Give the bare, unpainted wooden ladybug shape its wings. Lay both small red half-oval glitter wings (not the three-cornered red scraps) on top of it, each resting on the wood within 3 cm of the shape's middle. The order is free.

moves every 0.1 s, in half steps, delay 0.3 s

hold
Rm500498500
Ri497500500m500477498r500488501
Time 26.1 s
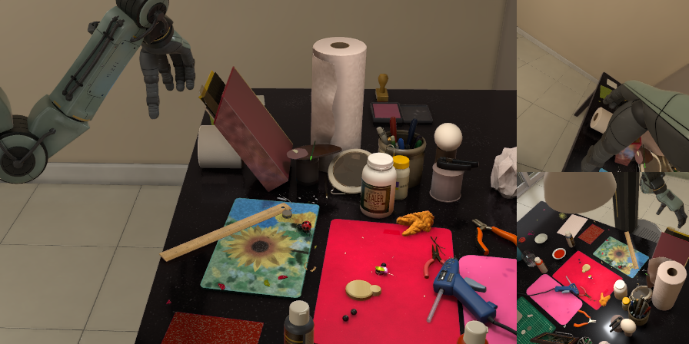C530 R446642571500600500516500599115t519487648i527625649m505626650r484626645e387644519

Ri495500500m501448482r500451492
Ri493500499m502435455r502429465
Rm502451449r503438437
Rm502478463r503470443
hold
Rm501498492r500500491
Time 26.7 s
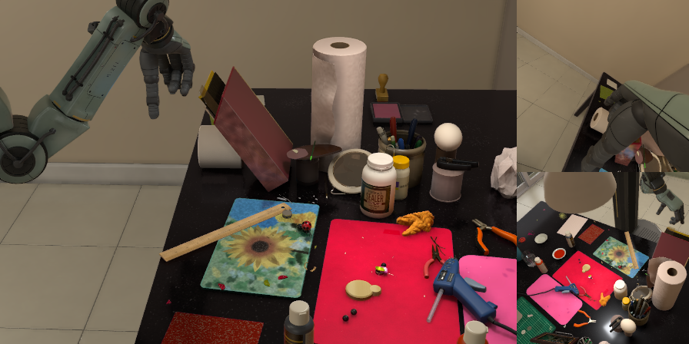C530 R446642571500600500516500599087t519487648i521623649m506564620r484564626e387644519

Ri499500500m500500494r500500498
R500502493500502500500t500503501i500497500
R500508483500506500500t500507501i500494500
R501514470500510500500t500510501i500491500
R504520456502514499500t500511501i500490500
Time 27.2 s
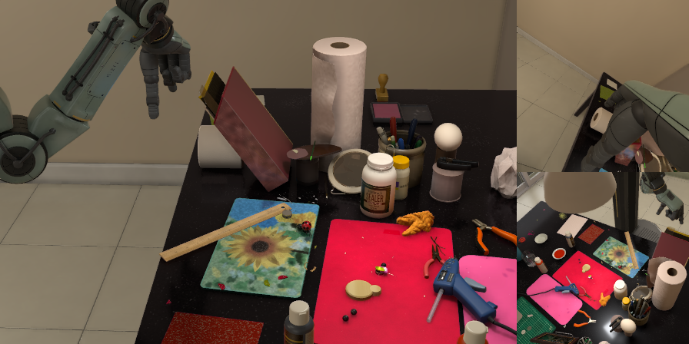C530 R446642571500600500517500599080t520487648i519620650m508553590r486548580e387644519

R507526439502518499500t500511500i500490500
R511534424502522499500t500511500i500489498
R514536418501526497500t500510500i500489492
R517536415499526498500t500508497i501490486
R521536418500526500500t500509491i502491483
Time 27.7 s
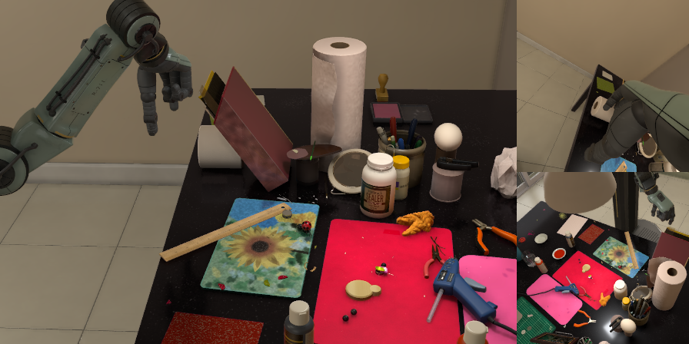C530 R447648559500600501529499596058t520502649i520606650m508553590r486548580e381646514

R524536418500526500500t501510485i502491488
R527534419499526498500t502510482i502491494
R527532419501526497500t502509488i502490499
R529532419501526497500t501509494i501490500
R533534421499526498500t500510498i501490500
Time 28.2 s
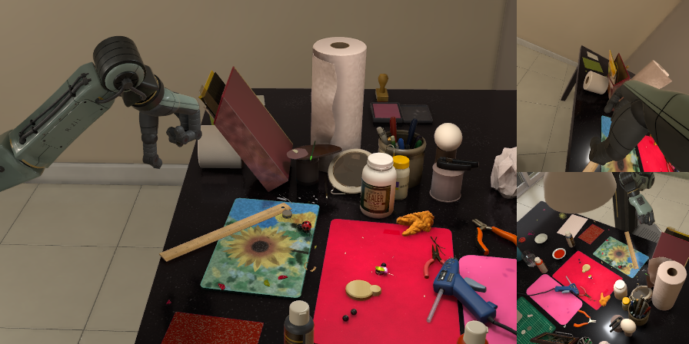C530 R454659534502600503554497584031t521520635i522587631m508553590r486548580e369650506

R537534423499526498500i500495499
R539534422499526498500t500506500i500495500
R542534423499526498500t500506500
R543534424499526498500t500505500i500499500
R543538429499526498500t501502498i501495497m500500498r500500498
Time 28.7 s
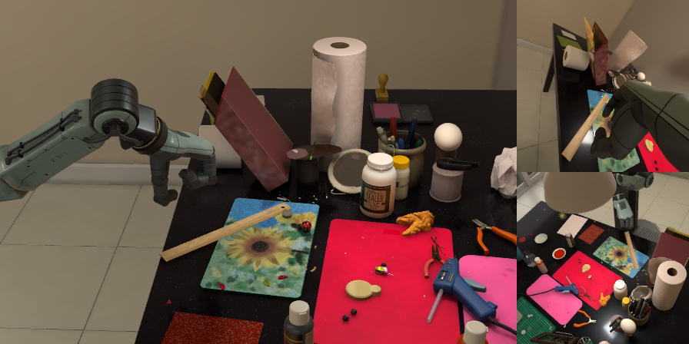C530 R463668511504600503573495568012t522532629i524575630m508553590r486548580e367650503

R544542431501526497500t500498500i500499500m500499500r500500499
R541542440501524497500t500501500m500500501
R533538456499520498500t500501500i500500501m500500501r500500501
R522534472499516498500t500507498i501494497m500500497r500500498
R515530483498512497500t500501500i500501500m500501500r500500501
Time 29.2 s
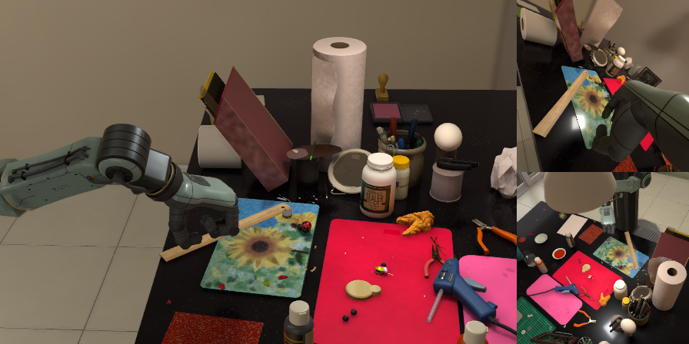C530 R473678493505600504587494550007t522536628i524572630m508552589r486548579e370649500

R509522492499508498500i500501500m500500501
R503514498t500500502i499504502m500500502
R502508499499502498500t500501501
Rt500501500
hold
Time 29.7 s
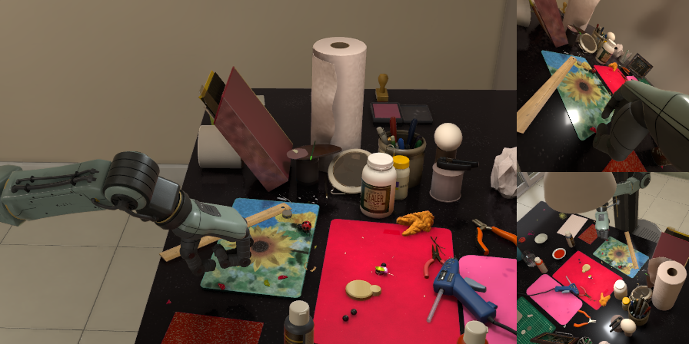C530 R478686487506600503592493539005t522539628i524572630m508553590r486548580e370649499

hold
R500502500
R500510500500502500500
R499522503
R499530503500502500500
R498532501500504500500
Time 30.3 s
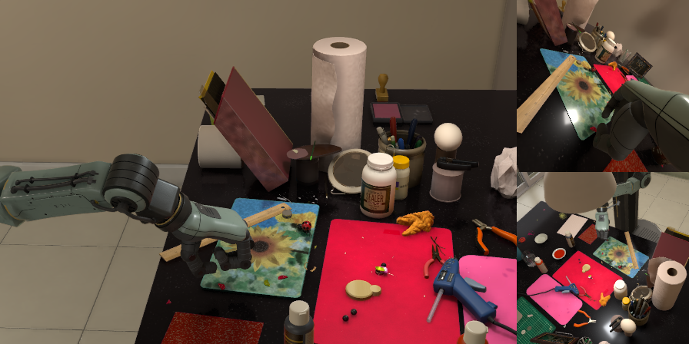C530 R478687487507600503592493538004t522540628i524573631m508552590r486548580e370649499

R500528500
R500522500
R500516500
R500512500
hold
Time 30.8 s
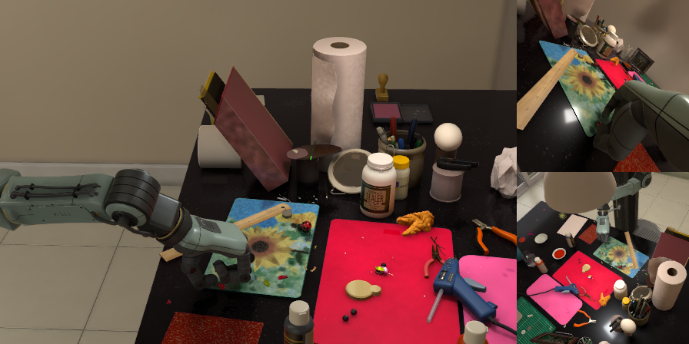C530 R478695487506600503593493536004t522540628i524573631m508552590r486548580e368649500

hold
Rt500502501i501496500
R500504500t500504501i501495500
hold
Rt500503501i500495500
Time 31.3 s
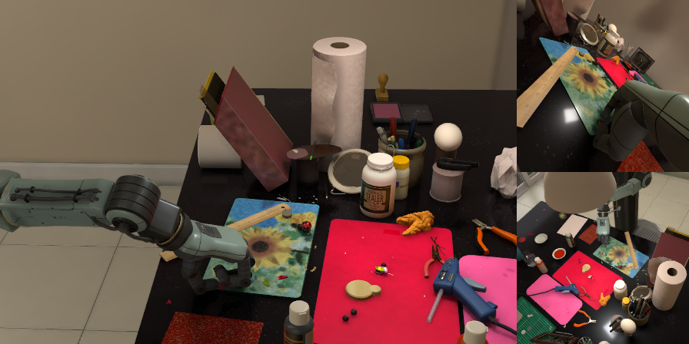C530 R478696487507600503593493536004t522540628i524573631m508552590r486548580e368649500

Rt500503500i500495500
R500502500
Rt500499499i500499499r500500499
R498500501t500500499i500499499m500500497r500500497
R498496501t500502499i500497499m500500496r500500496
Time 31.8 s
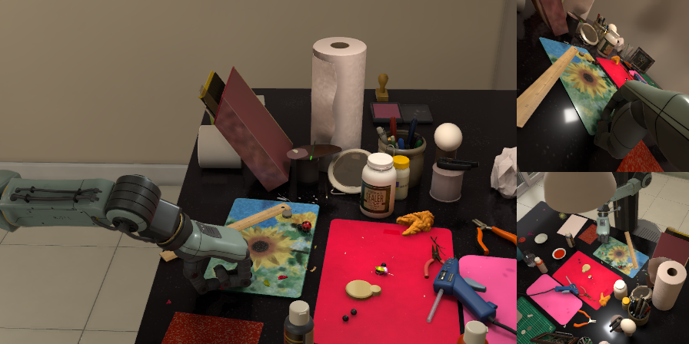C530 R478696487507600503593493536000t522544629i525566631m508552590r486548580e368649500

R500488500
R500480500i500498499m500500496r500500497
R500476500r500501497
R500474500m500500497
R500474500
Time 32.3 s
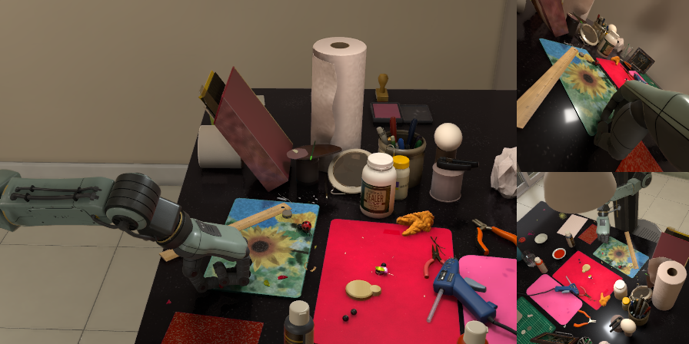C530 R478695487506600503593493536000t522543629i525565631m508552586r486548576e368649500

R500478500
R500484500
hold
R500498500
hold
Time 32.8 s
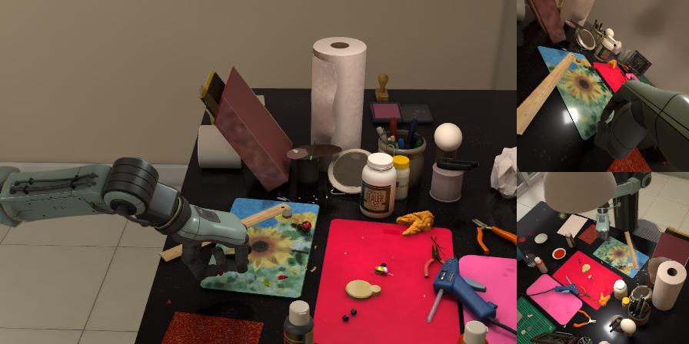C530 R478688487507600503593493536000t522543629i525566631m508552583r486549573e369649500

hold
R509496499500504500500
R519494499500510500500
R532494500500514500500
R544496501500520500500
R560498500500526500500
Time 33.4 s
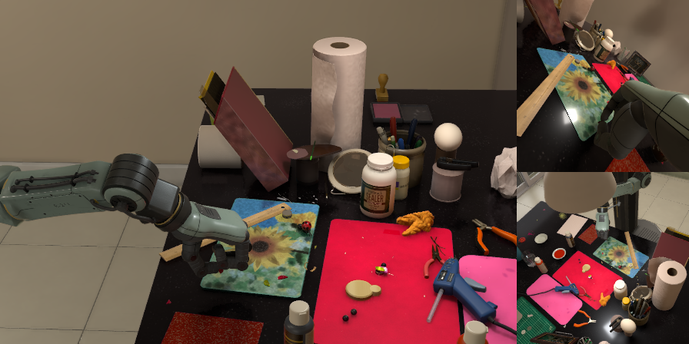C530 R479687487507600503593493535000t522543629i525566631m508552583r486549573e370649500

R572498499499530498500
R577496498499532498500
R575498499499534498500
R575500499499534498500
R575500499499534498500
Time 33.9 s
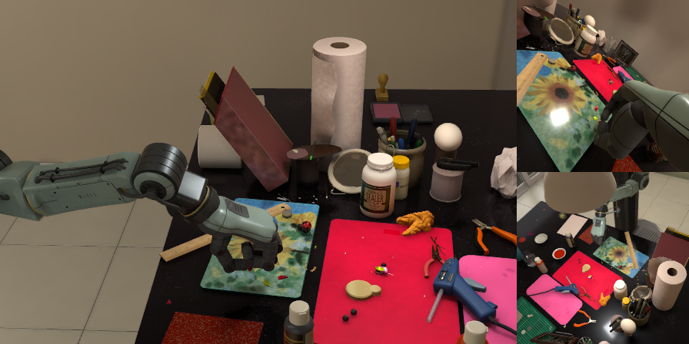C530 R495686487507600501599493511000t522543629i525566631m508552583r486549573e382646499

R577500498499534498500
R577502498499534498500
R577506498499534498500
R572508499499532498500
R562508499499528498500
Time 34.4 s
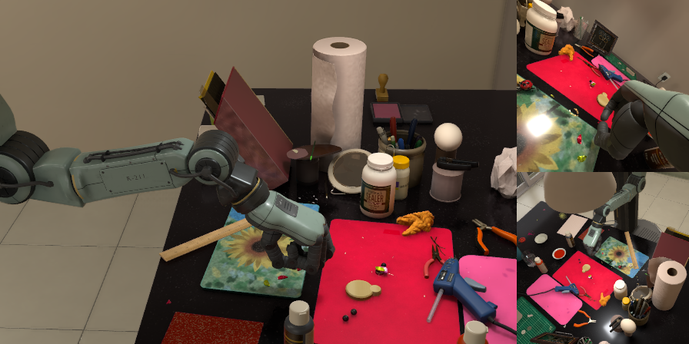C530 R516686486506600499598494479000t522543629i525566631m508552583r486549573e399639500

R553510500499522498500
R540516499499514498500
R530522498
R519522499
R507520500
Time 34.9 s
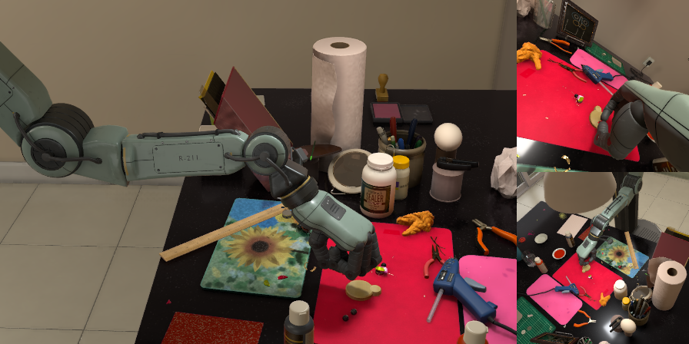C530 R533689486506600498590494456000t522543629i525566631m508552583r486549573e414629502

R500516500
R500510500
hold
hold
R499502498
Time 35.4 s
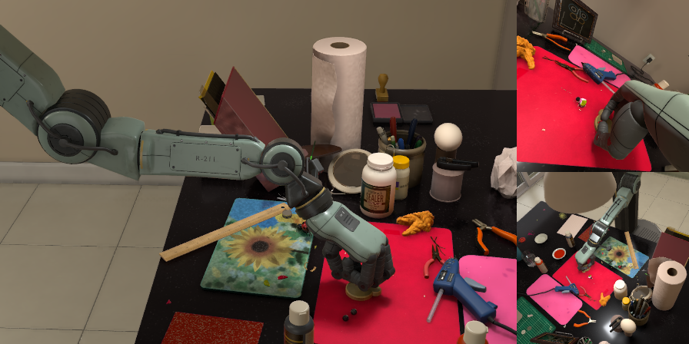C530 R538694486506600497588493454000t522543629i525566631m508552583r486549573e420624502

R499504498
hold
R500504500
hold
hold
R498502501
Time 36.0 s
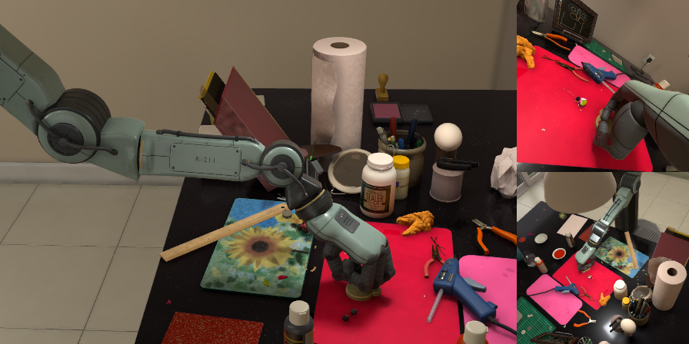C530 R538695486507600497588493454000t522543628i525566631m508552583r486549573e420624502

R498498501t500501500i500499500
Rt500499500i500501500
hold
Rt500498500i500502500
Rt500498500i499504500m500500502r500500501
R500498500t500499500m500500503r500499504
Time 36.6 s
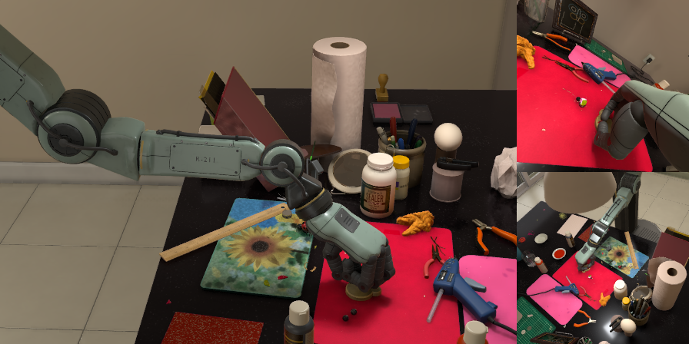C530 R537695486506600497588493454000t522543628i525566631m508552583r486549573e420625502

R500494500t500497500i499505500r500499505
R499486498t500498500m500500503
R497472499500506500500m500500503r500500503
R492460503500512500500
R473458507498518501500m500500503
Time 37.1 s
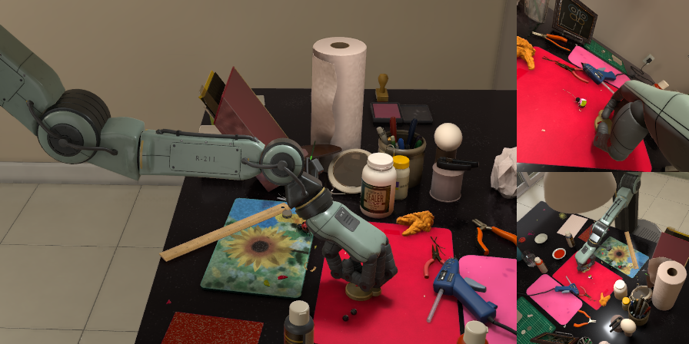C530 R537694486506600497588493454002t522540628i524571631m508552585r486548578e420625502

R454460510498524501500
R437470514500530500500
R424480516501532502500
R418490518499532503500
R418498518498532501500
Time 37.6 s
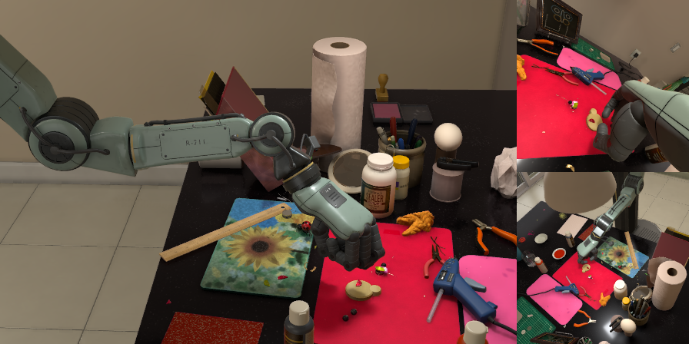C530 R530683487506600496580492440004t522539628i524573631m508552589r486548580e415629505

R428504516498528501500
R443506513499522503500
R460508508499516503500
R473510507501512502500
R483510504501508502500
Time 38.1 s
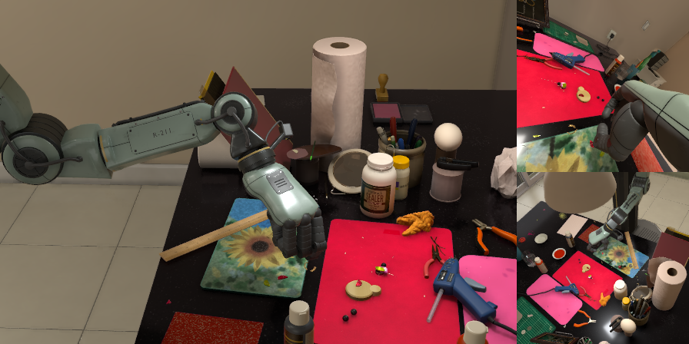C530 R508682492505600494558492419004t522539628i524573631m508552590r486548580e399639510

R491510501499504503500
R496506501
hold
hold
R501512502500502500500
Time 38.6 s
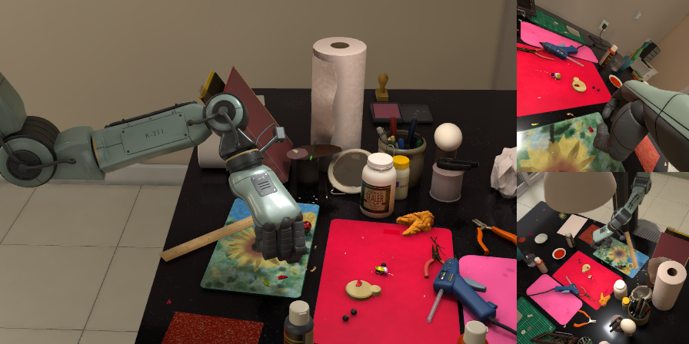C530 R503684493504600494552493415004t522539628i524573631m508552590r486548580e396641511

R502526503
R502536503500502500500
R501540502
R500534500
R498528501
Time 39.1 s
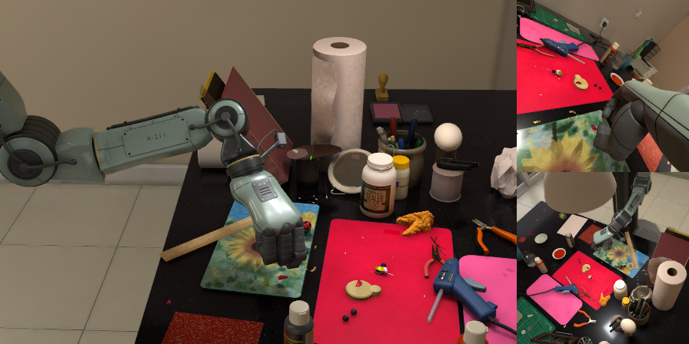C530 R503688493503600494552493415004t522539628i524573631m508552590r486548580e397640511

R498520501
R500514500
R500506500
hold
R500504500
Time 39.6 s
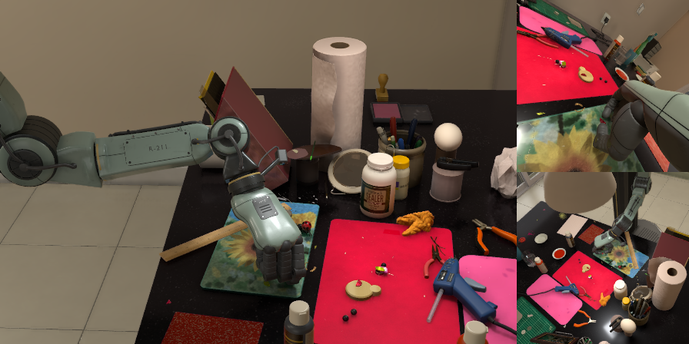C530 R504696494503600494551493414004t522539628i524573631m508552590r486548580e397640511

Rt500500501
Rt500501501i500498500
Rt500504501i500495500
hold
Ri501495500
Rt500503500i500495500
Rt500503500i500495500
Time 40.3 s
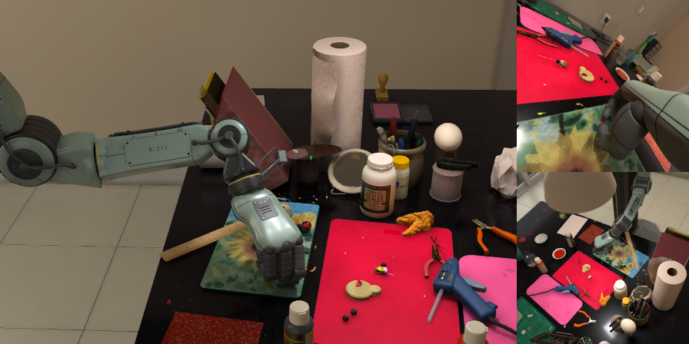C530 R504696494504600494551493414000t522542628i524570631m508552590r486548580e397640511

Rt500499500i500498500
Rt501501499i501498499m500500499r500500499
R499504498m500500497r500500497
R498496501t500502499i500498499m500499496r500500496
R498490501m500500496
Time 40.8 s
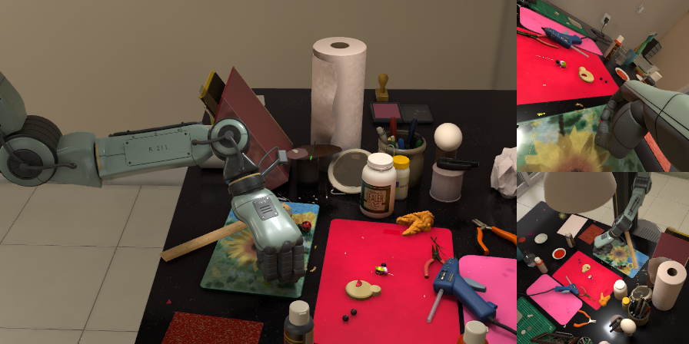C530 R504696494504600494551493414000t522543629i525566631m508552590r486548580e397640511

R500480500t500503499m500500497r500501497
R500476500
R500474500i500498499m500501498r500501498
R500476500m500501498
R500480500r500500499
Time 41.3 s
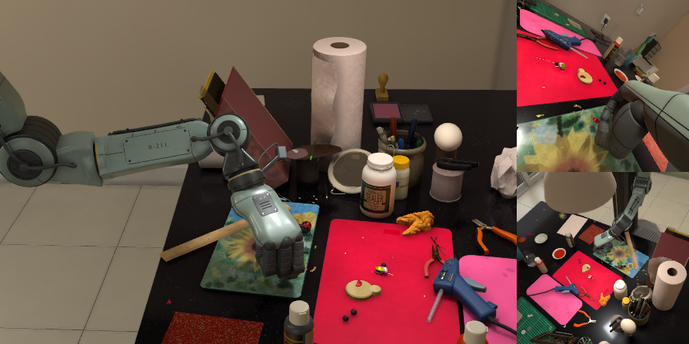C530 R504693494504600494551493414000t522545628i525565630m508552584r486549575e396641511

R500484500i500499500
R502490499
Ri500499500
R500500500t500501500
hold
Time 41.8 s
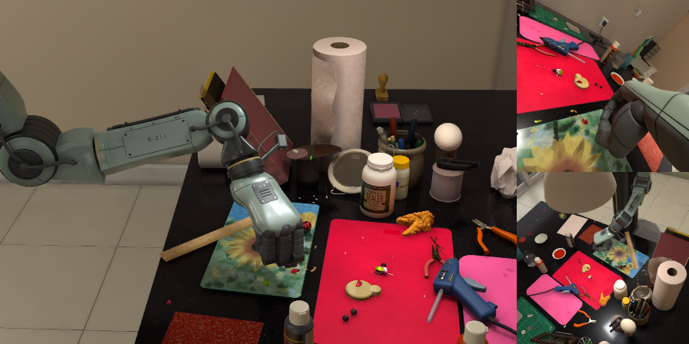C530 R504688494504600494551493414000t522546628i525564630m508553582r486550573e397640511

R501498502
R506492505t500499500i500502500m500500502r500500501
R515486511t500496501i499506501m500499504r500499504
R520484515t500494501i499509501m500500506r500499506
R520486515t500494501m500499504
R517490510i499505500m500500503r500500503
R509496506
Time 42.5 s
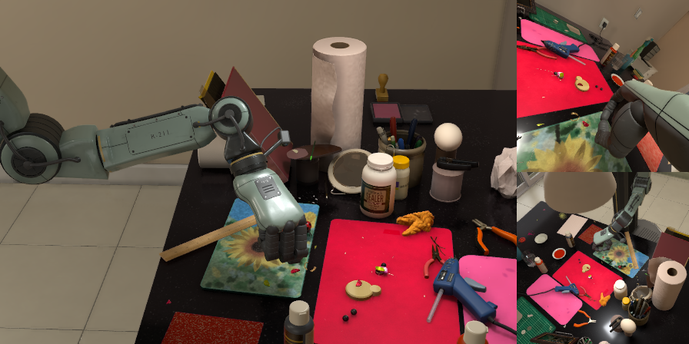C530 R505686495504600494551493414000t522545628i525565630m508553584r486549574e399639512

R505498504
hold
hold
hold
R500508500500496500500
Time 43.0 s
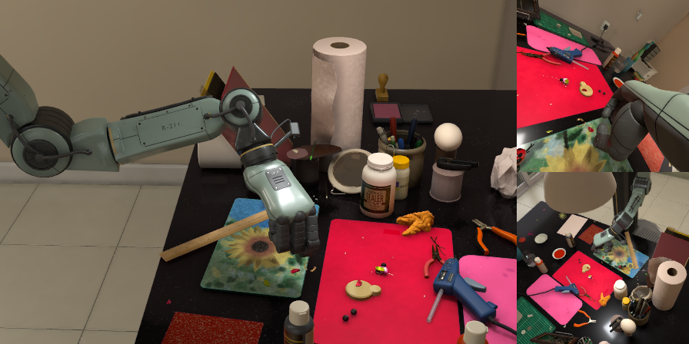C530 R509684497503600494551493414004t522539629i524573631m508552589r486549580e403637513

R501514502500490500500
R501522502500484500500
R501526502500480500500
R500526500502480499500
R500524500501484497500
R500524500499490498500
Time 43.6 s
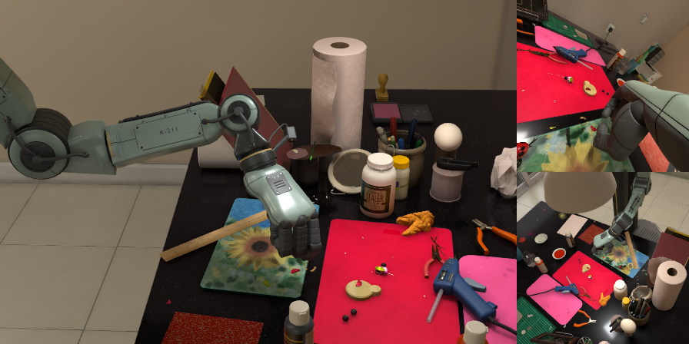C530 R510687498504600494557493418004t522539629i524573631m508552589r486549580e401638513

R500528500
R500524500
R500516500
R498508501
hold
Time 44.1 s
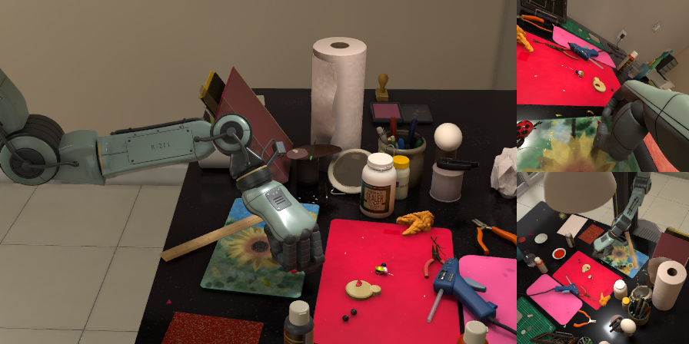C530 R510694498505600494567493426004t522539629i524573631m508552589r486549580e398640511

hold
hold
R500504500t500504501i501496500
Rt500506501i501495500
Ri501495500
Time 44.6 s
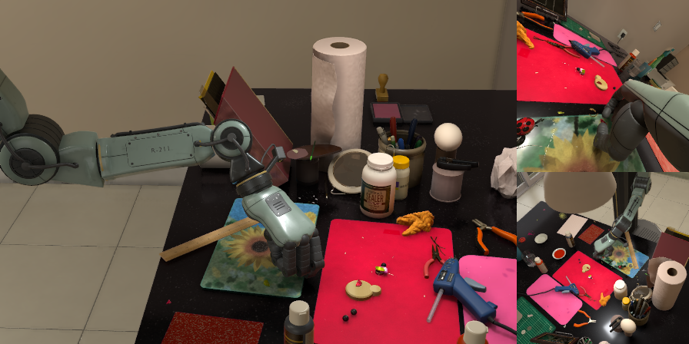C530 R510696498505600494567492426004t522540628i524573631m508552589r486549580e398640511

Ri500495500
Rt500502500i500495500
Rt500499499i500499499
Rm500500498r500500497
R497502499m500500497
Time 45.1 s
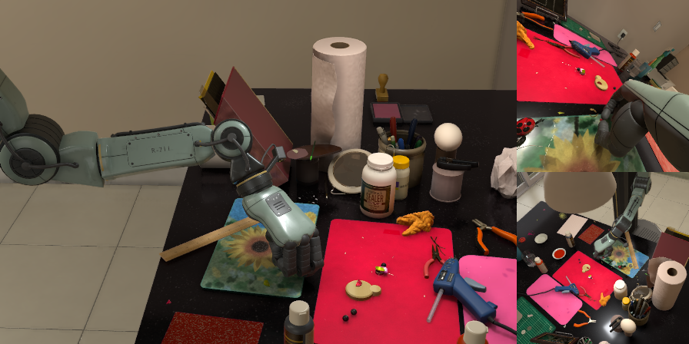C530 R510696498505600494567492426000t522545629i525568631m508552589r486549580e398640511

R497496499t500501500i500498500m500500496r500500496
R498488501
R500480500m500500498r500501498
R500476500i500498499
R500474500t500502499m500500499
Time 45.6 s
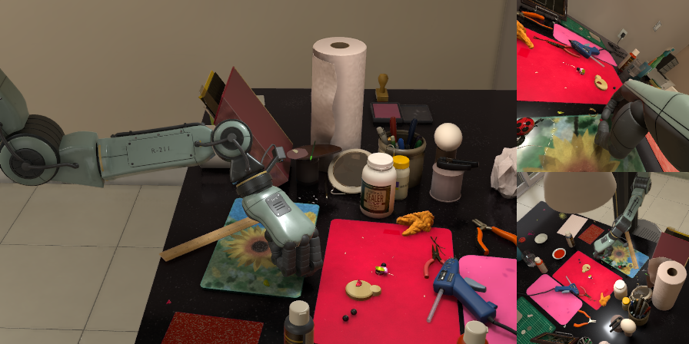C530 R510696498505600494567493426000t522544628i525568630m508552586r486549577e398640511

R500476500
R500480500
R500484500
R500490500
hold
